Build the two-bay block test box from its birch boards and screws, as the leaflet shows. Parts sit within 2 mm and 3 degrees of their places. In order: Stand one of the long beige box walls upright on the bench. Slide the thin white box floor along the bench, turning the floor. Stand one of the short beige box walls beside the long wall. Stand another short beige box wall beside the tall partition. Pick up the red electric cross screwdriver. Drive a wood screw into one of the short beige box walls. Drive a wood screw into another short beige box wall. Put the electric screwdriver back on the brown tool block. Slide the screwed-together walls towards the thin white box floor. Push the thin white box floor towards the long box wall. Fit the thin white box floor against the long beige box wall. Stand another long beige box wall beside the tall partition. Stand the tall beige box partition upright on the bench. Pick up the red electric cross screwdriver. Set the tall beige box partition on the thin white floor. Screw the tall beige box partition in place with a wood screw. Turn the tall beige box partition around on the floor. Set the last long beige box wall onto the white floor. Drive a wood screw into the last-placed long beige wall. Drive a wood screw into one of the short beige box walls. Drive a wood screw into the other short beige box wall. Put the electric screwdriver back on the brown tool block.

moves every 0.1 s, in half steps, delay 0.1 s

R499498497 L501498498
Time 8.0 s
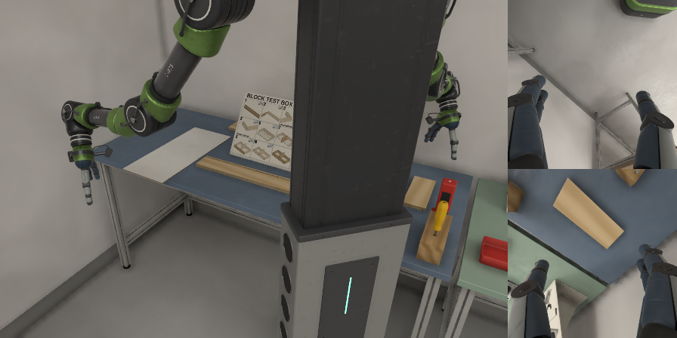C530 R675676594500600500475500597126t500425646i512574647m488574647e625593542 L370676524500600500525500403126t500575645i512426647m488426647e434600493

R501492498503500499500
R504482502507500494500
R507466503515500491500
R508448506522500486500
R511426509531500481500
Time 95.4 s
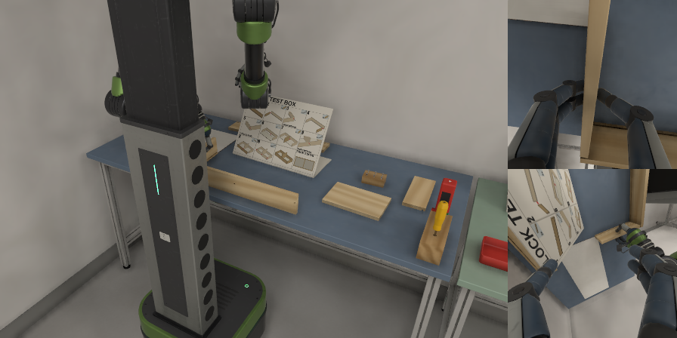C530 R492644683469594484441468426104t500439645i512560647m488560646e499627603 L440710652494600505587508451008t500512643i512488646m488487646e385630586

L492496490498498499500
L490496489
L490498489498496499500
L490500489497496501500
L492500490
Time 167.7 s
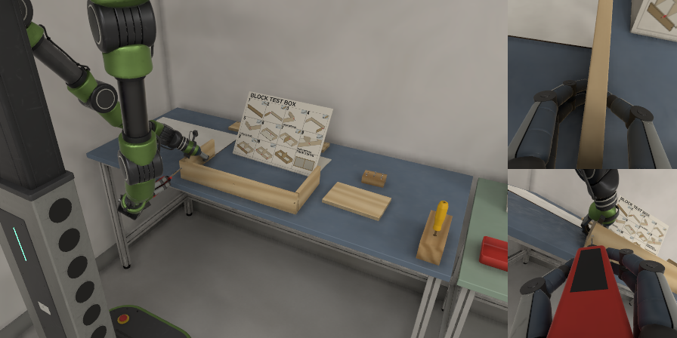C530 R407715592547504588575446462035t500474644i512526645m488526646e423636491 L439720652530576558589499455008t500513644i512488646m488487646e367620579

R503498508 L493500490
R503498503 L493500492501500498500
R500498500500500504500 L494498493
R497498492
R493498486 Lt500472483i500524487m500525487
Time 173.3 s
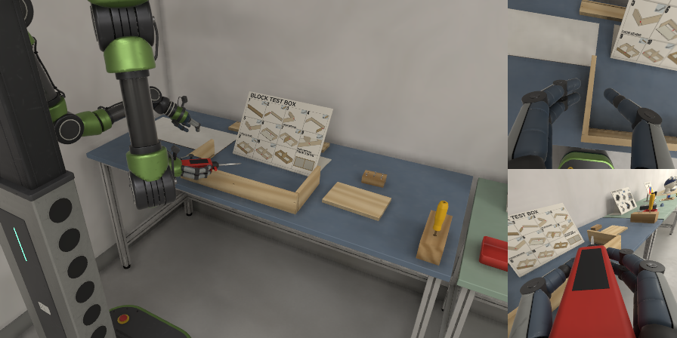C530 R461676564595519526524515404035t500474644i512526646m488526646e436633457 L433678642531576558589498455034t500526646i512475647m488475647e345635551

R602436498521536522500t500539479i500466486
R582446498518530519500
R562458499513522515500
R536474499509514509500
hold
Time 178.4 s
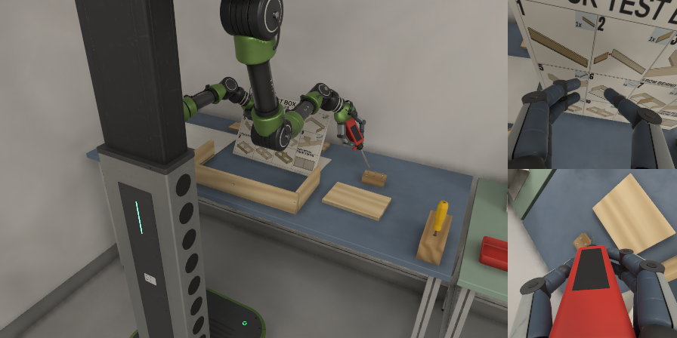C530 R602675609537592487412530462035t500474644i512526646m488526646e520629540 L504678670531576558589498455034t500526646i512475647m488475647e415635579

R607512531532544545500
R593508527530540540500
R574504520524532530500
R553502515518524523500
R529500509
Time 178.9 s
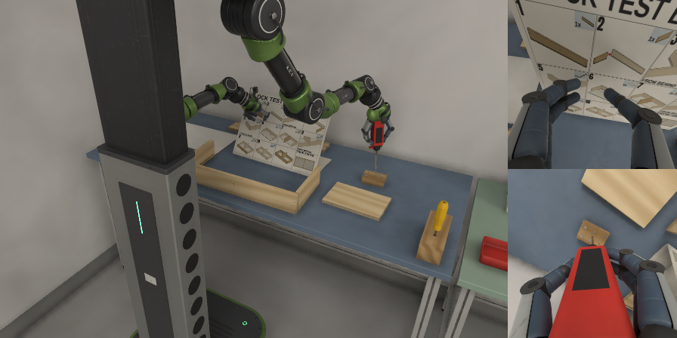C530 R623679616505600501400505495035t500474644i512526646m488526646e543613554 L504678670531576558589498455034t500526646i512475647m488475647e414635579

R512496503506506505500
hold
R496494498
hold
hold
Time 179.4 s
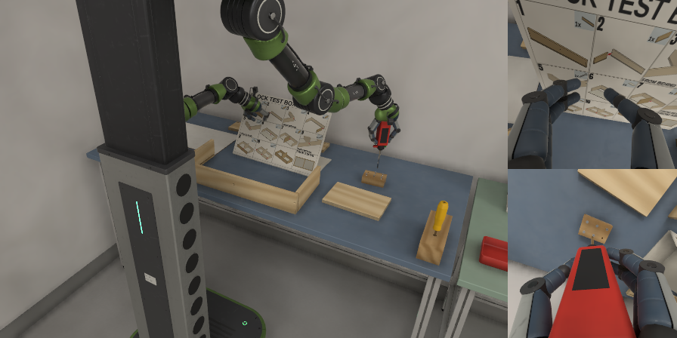C530 R626679617501600505400501499035t500474644i512526646m488526646e545611554 L504678670531576558589498455034t500526646i512475647m488475647e414635579

hold
hold
R496492500
hold
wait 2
R496498498
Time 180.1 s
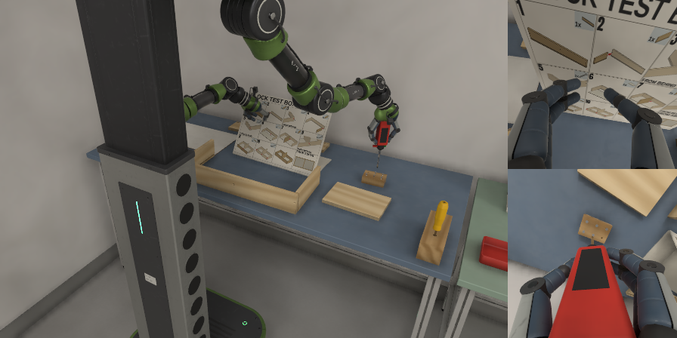C530 R625679617501600505400501499035t500474644i512526646m488526646e545611555 L504678670531576558589498455034t500526646i512475647m488475647e414635579

R496504498
R496508498
R496512498502500501500
R496512500
R496512500502500501500
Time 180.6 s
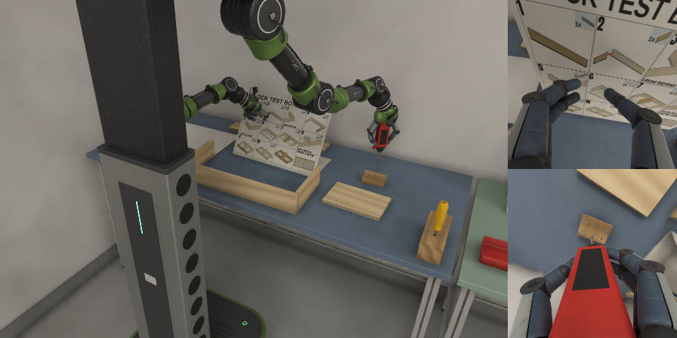C530 R625682617501600505400501499035t500474644i512526646m488526646e545611555 L504678670531576558589498455034t500526646i512475647m488475647e414635579

R496510498
R496508498
R496506498
R496506498
R496504498
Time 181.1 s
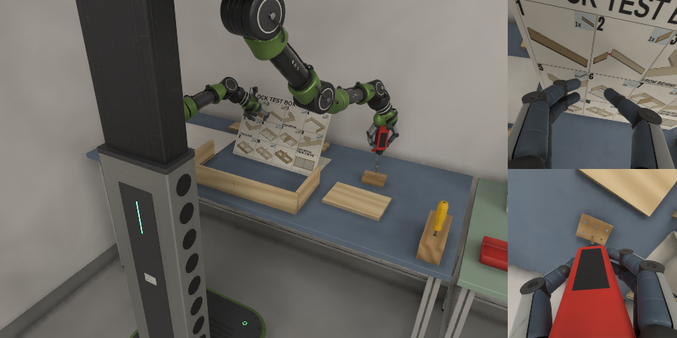C530 R625684617500600506400500499035t500474644i512526646m488526646e546610555 L504678670531576558589498455034t500526646i512475647m488475647e414635579

R496506498
hold
R497506497
hold
hold
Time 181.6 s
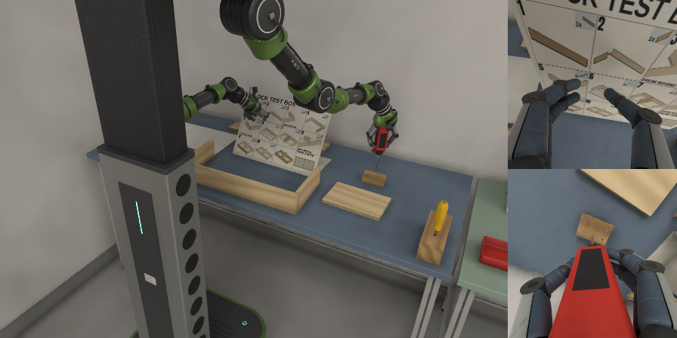C530 R625685617500600506400501499035t500474644i512526646m488526646e546610555 L504678670531576558589498455034t500526646i512475647m488475647e415635579

hold
R495500498
R495496496
R496492498
R496484498
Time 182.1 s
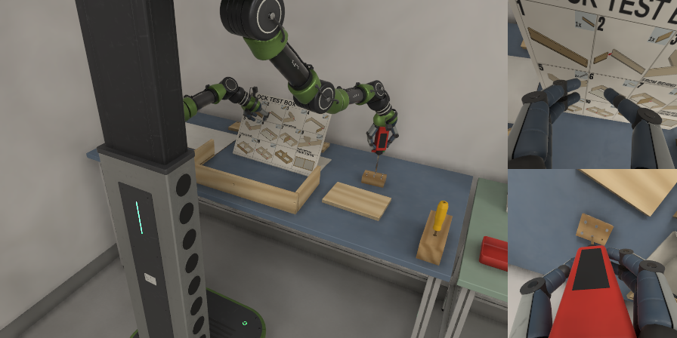C530 R625685617500600506400500499035t500474644i512526646m488526646e546610555 L504678670531576558589498455034t500526646i512475647m488475647e415635579

R496474498
R496464498
R496458498
R498448499
R498438499
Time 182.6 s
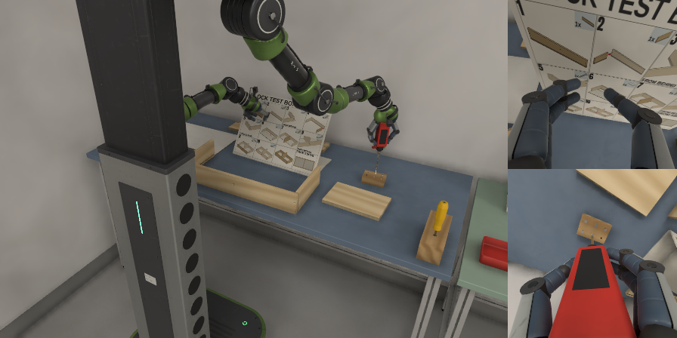C530 R625678617500600506400500499035t500474644i512526646m488526646e545612554 L504678670531576558589498455034t500526646i512475647m488475647e414635579

R498424499
R498414499
R496408498
R496410498
R496422498
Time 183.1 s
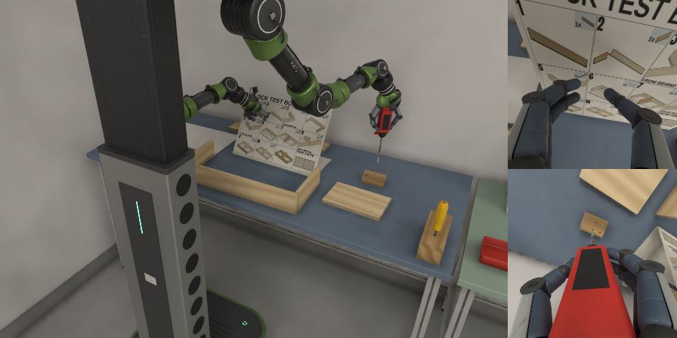C530 R625661617500600506400501499035t500474644i512526646m488526646e544612554 L504678670531576558589498455034t500526646i512475647m488475647e415635579

R498438499
R498462499
R498480499
hold
hold
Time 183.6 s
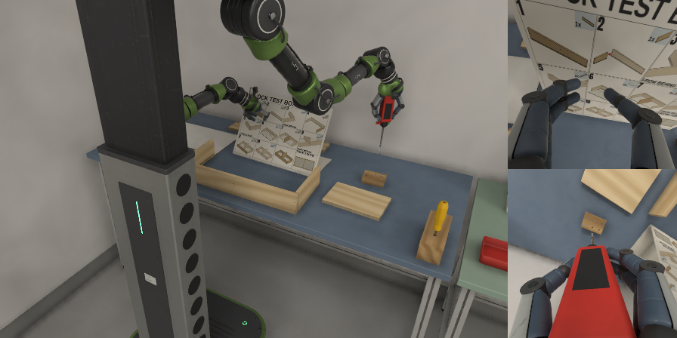C530 R625654617500600506400500499035t500474644i512526646m488526646e545611555 L504678670531576558589498455034t500526646i512475647m488475647e415635579

hold
B497495500
B491486500
R498496495502500501500 B484476500
R503496488 B477468499
B472460499
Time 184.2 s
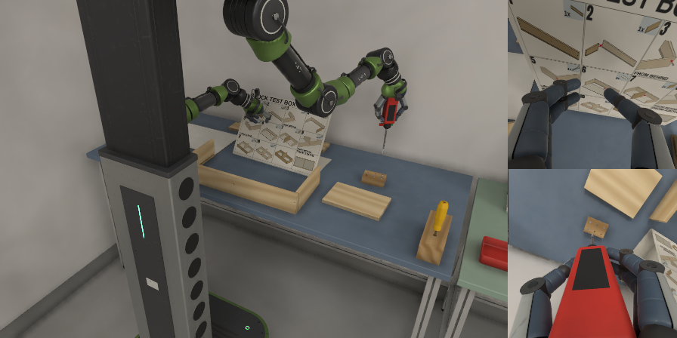C530 R629654608500600505400500499035t500474644i512526646m488526646e550612544 L508678661531576557589498455034t500526646i512475647m488475647e419635569

B468454499
B465449499
B463447499
B463446500
B464447500
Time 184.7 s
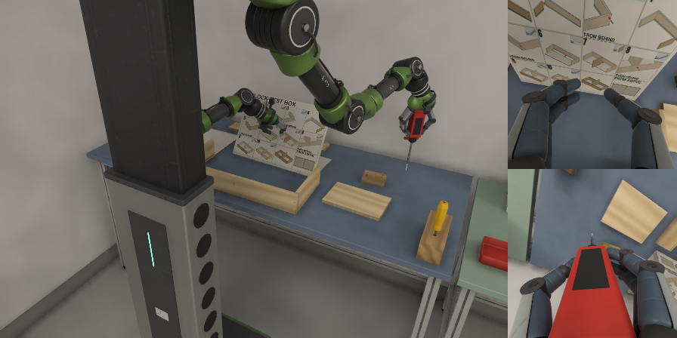C530 R645654576500600506400500500035t500474644i512526646m488526646e564611514 L524678629531576558589498455034t500526646i512475647m488475647e434635539

B465449499
B468454499
B473460499
Rt500539480i500465485m500467486 B478468499
B484477500
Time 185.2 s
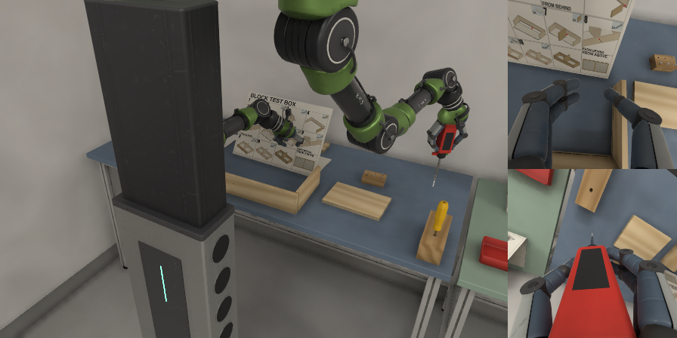C530 R658654549500600506400500500035t500474644i512526646m488526646e577611488 L537678603531575558589499454034t500526646i512475647m488475647e446635514

B490486500
hold
hold
hold
hold
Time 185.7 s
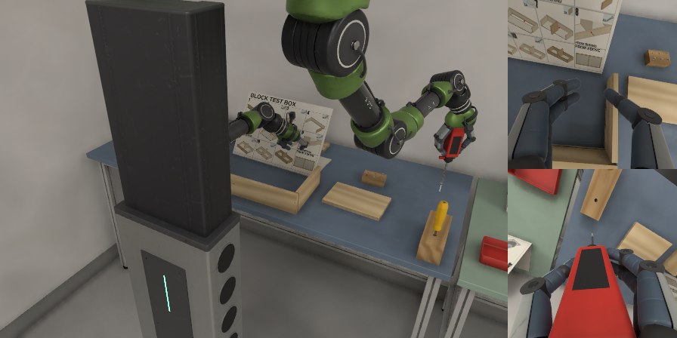C530 R659654547500600506400500500035t500474644i512526646m488526646e578611484 L538678600531576557589498454034t500526646i512475647m488475647e448635510

R499496493500500500500
hold
R498494495
hold
hold
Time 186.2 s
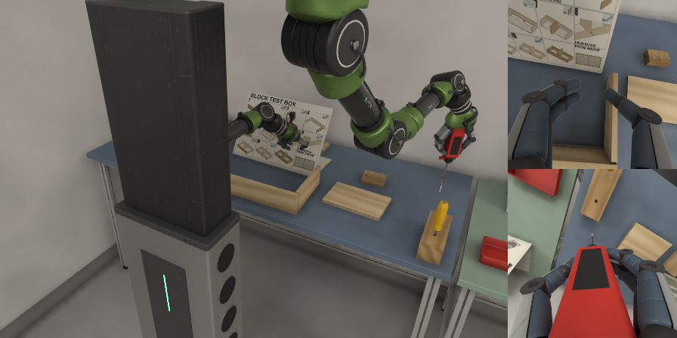C530 R659654546500600506400500500035t500474644i512526646m488526646e579611484 L538678599531576558589498454034t500526646i512475647m488475647e448635510

hold
hold
hold
R482498485498496499500 L505510485
R464504473495492498500 L511522470502500501500
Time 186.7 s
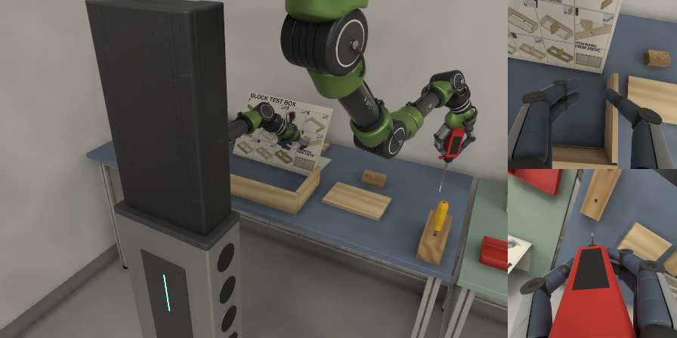C530 R659654545500600506400500500035t500474644i512526646m488526646e578612484 L538678599531576558589498454034t500526646i512475647m488475647e448635510

R437512460486484496500 L522542451504500502500
R416520453481476494500 L528552438
R395528451474468490500 L532560429504500502500
R380536450469460486500 L533562427503500503500
R369542454464454484500 L529554436503500503500
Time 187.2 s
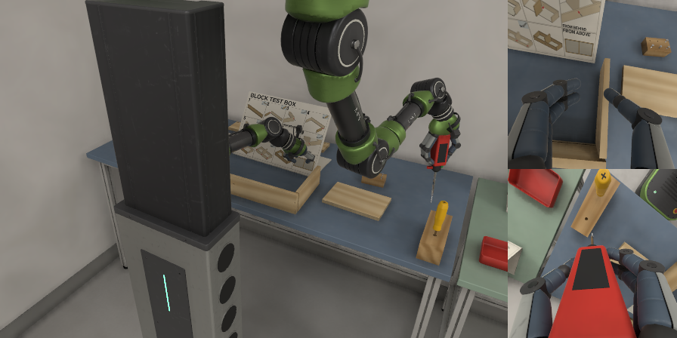C530 R641659536506599491402505480035t500474644i512526646m488526646e563624475 L545690587530575559589501455034t500526646i512475647m488475647e447635506

R368546458463450481500 L522542451504500502500
R366548462463448481500 L511524470
R365550463463446479500 L505510485
R364550465463442475500
R364552467464440473500
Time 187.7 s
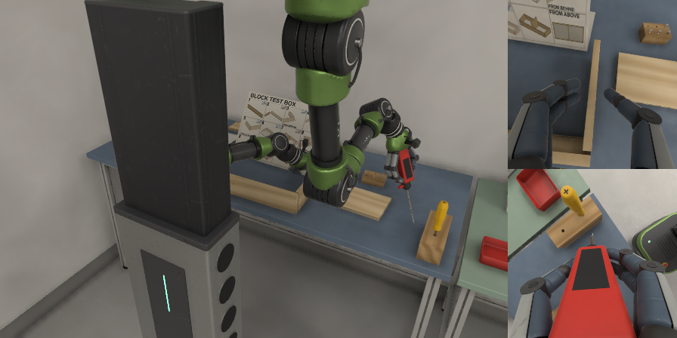C530 R613670527530591471419508442035t500474644i512526646m488526646e541634458 L548695580529574561589503455034t500526646i512475647m488475647e448635504

R364552467465438471500 L498498499
R364554467467436470500
R365554468468436468500
R366554470471434467500
R366556470472432465500
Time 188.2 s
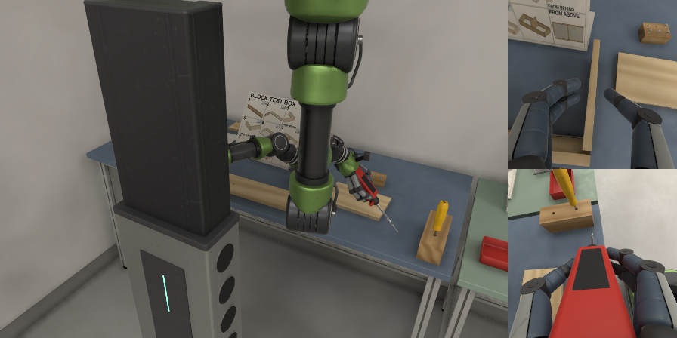C530 R584681520564572473457505410035t500474644i512526646m488526646e531636434 L548695580529574561589502455034t500526646i512475647m488475647e448635504

R368556471474432464500
R371558470476430465500
R374556472479430464500
R378556474479430464500
R379556476482430463500
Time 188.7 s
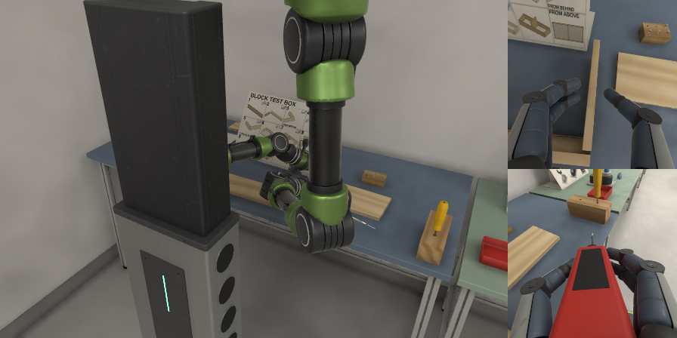C530 R557693515588547504509492401035t500474644i512526646m488526646e539634421 L548695580529574561589502455034t500526646i512475647m488475647e448635505

R383556478484430462500
R385554479487430461500
R387552482487430461500
R390552486489430462500
R395552490489428462500
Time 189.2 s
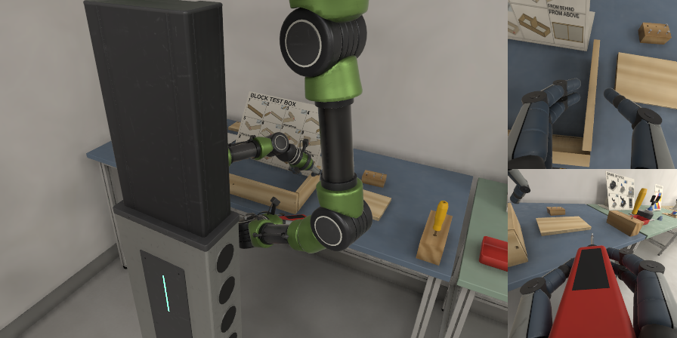C530 R532704512585522548553472420035t500474644i512526646m488526646e547634428 L548695580529574561589502455034t500526646i512475647m488475647e448635505

R403552496490430463500
R416548506493436466500
R431542517496442470500
R454532523497456477500
R471522524497468483500
